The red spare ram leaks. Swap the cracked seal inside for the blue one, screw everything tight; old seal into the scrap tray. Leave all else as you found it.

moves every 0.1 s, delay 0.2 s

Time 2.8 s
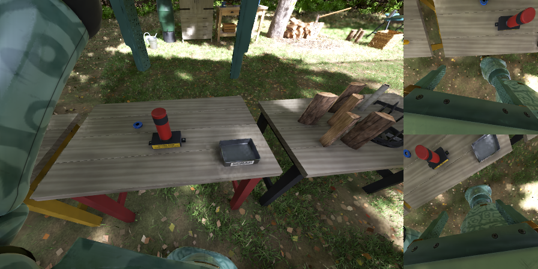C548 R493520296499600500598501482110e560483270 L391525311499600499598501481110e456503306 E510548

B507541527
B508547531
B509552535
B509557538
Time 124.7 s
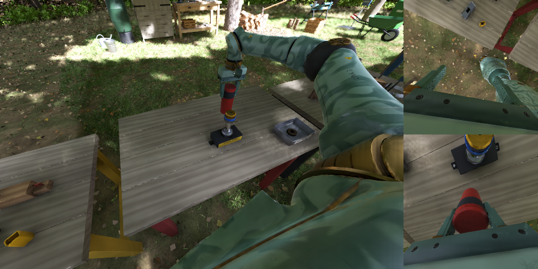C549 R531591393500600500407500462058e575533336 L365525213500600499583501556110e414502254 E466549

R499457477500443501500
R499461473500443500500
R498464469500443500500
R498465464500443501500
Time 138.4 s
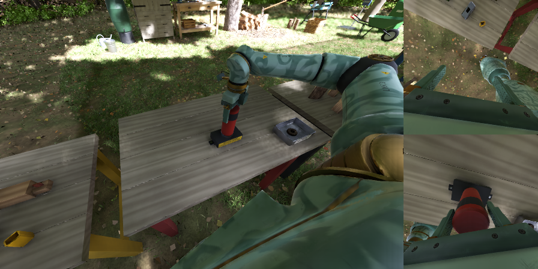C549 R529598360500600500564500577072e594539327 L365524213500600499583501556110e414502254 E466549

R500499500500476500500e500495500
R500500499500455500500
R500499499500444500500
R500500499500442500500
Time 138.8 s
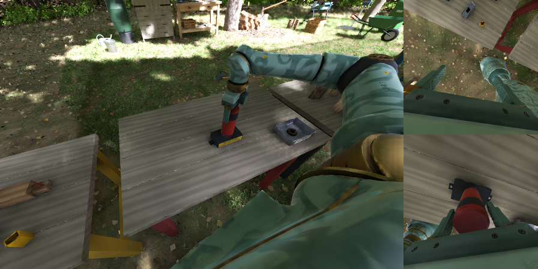C549 R529598360500600500553500585072e594538327 L365524213500600499583501556110e414502254 E466549

R500499500500442500500
R500499500500442500500
R500499500500442500500
R501500500500441500500e498494501
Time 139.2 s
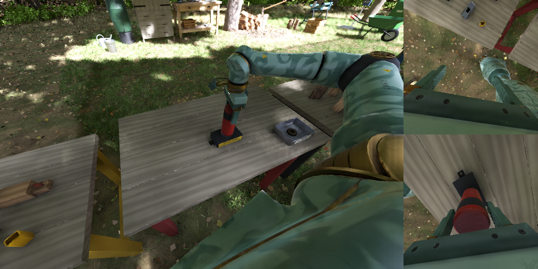C549 R529598360500600500473500596072e593537327 L365525213500600499583501556110e414502254 E466549

R501500500500441500500
R500499499500442500500
R500500499500442500500
R500499500500442501500
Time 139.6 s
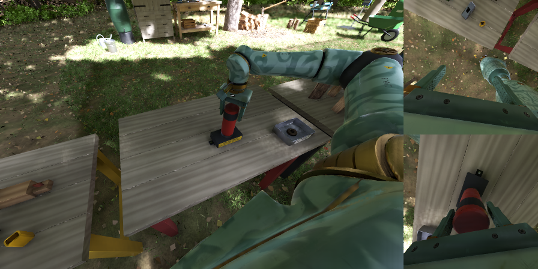C549 R529598360500600500410500543072e593536327 L365525213500600499583501556110e414502254 E466549

R500499500500442501500
R500499499500442500500
R500500499500441500500e500494500
R500500499500441500500
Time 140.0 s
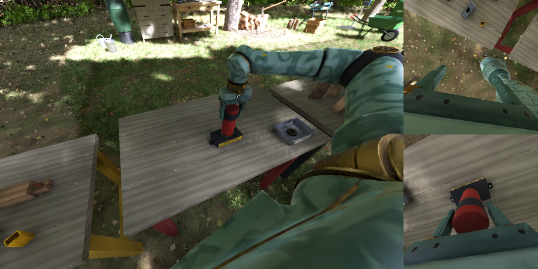C549 R529598360500600500412500452072e593535327 L365525213500600499583501556110e414502254 E466549

R501499500500442500500
R501500500500442500500
R500500500500442500500
R500499499499442500500
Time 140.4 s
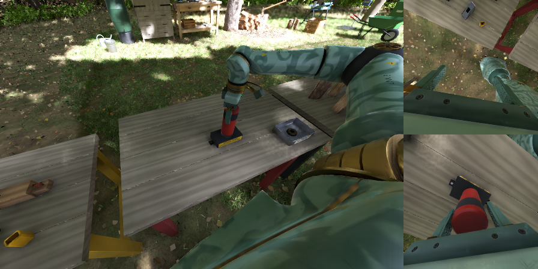C549 R529598360500600500468500405072e593533327 L365525213500600499583501556110e414502254 E466549

R500499499499442500500e500495500
R500499500500445501474
R500499500500465501500
R501500499500487500500
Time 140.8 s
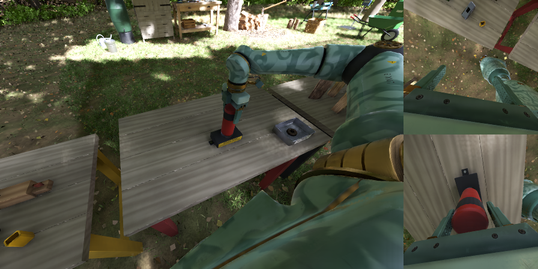C549 R529599360500600500558500419071e593532327 L365525213500600499583501556110e414503254 E466549

hold
R501500499500504500500
R501500499500524500500
R501500499500545500500
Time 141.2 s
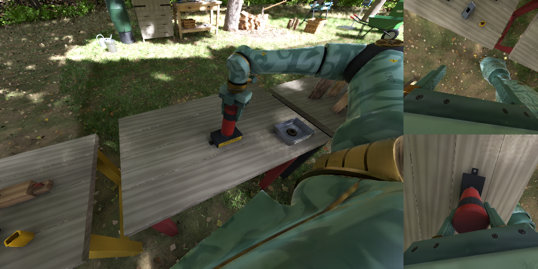C549 R529598360500600500574500433059e593532327 L365525213500600499583501556110e414503254 E466549

R501500499500556499500
R501500499500559499500e499500501
R501500499500559499500
R501500498500559499500
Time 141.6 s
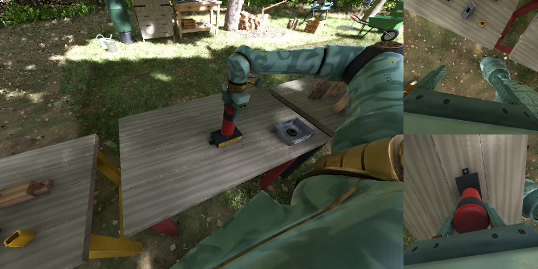C549 R529598360500600500530500405059e593533327 L365525213500600499583501556110e414503254 E466549

R501500498500559499500
R501500498500559499500
R501500498500559499500
R501500498499559499500
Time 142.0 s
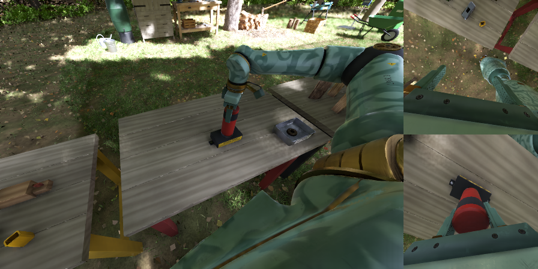C549 R529598360500600500448500414059e593534327 L365525213500600499583501556110e414502254 E466549

R501500498499559500500e500500500
R501500498500559500500
R501500498500559500500
R500500498500559500500
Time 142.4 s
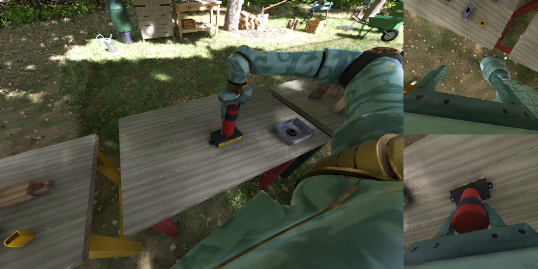C549 R529599360500600500402500482059e593535327 L365525213500600499583501556110e414502254 E466549

R500500498500559500500
R500500498500559500500
R500500498500559500500
R500500498499558500500e500500500
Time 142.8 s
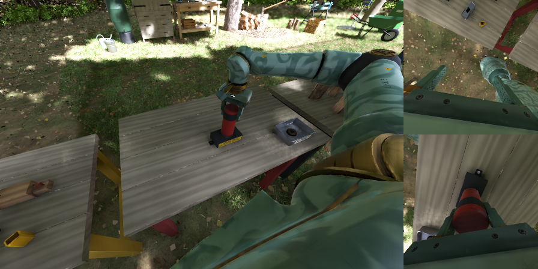C549 R529599360500600500422500562059e593537327 L365525213500600499583501556110e414503254 E466549

R500500498499558500500
R500499498500559500500
R500499498500559500500
R500499499499555500500
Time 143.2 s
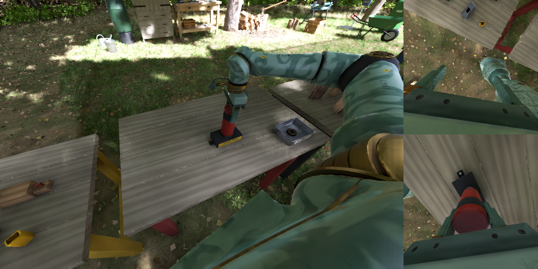C549 R529599360500600501505500600059e593538327 L365525213500600499583501556110e414503254 E466549

R500499499499535500500
hold
R500499499499502500500
hold
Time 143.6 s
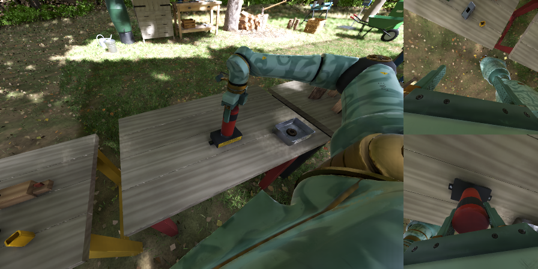C549 R529599360500600500562500579059e594539327 L365525213500600499583501556110e414503254 E466549

hold
R500499499499500500513
hold
hold
R500500500500500500500
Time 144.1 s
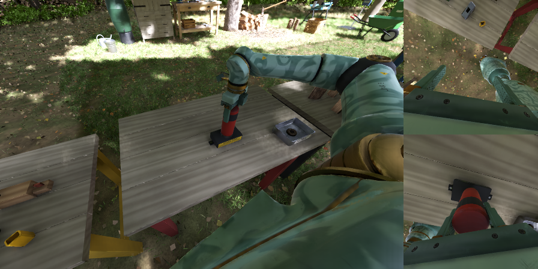C549 R529599360500600500563500577064e594539327 L365525213500600499583501556110e414503254 E466549

R500500500500496500500
R500500499500476500500
R500499499500455500500
R500499499500444500500e499494501
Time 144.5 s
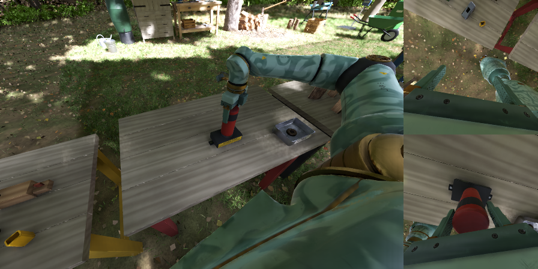C549 R529599360500600500562500579072e593539327 L365525213500600499583501556110e414503254 E466549

R500500500500442500500
R500499500500442500500
R501499499500442500500
R501500499500442500500
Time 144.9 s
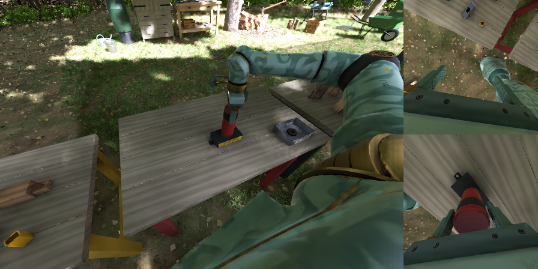C549 R529598360500600500494500600072e593537327 L365524213500600499583501556110e414502254 E466549

R500500500500442501500
R500499500500441501500e499495500
R500499499500441500500
R500499499500442500500
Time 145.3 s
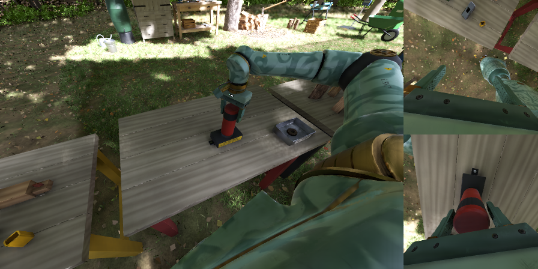C549 R529598360500600500421500562072e593537327 L365524213500600499583501556110e414502254 E466549

R500500500500442500500
R500500500500442500500
R501500499500442500500
R501499499500442500500
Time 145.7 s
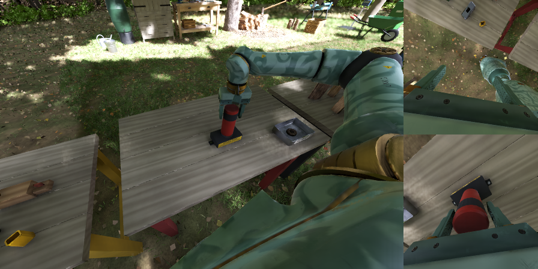C549 R529599360500600500404500471072e593535327 L365525213500600499583501556110e414503254 E466549

R500499500500441501500e500494500
R500500500500441501500
R500499500500442500500
R501500499500442500500
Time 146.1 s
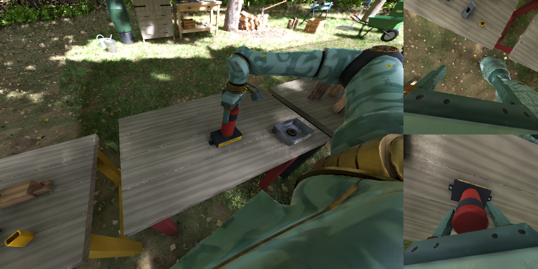C549 R529599360500600500449500414072e593534327 L365525213500600499583501556110e414503254 E466549

R500499500500442500500
R500499500500442500500
R500499499499446500474
R500500499499465500500e499495501
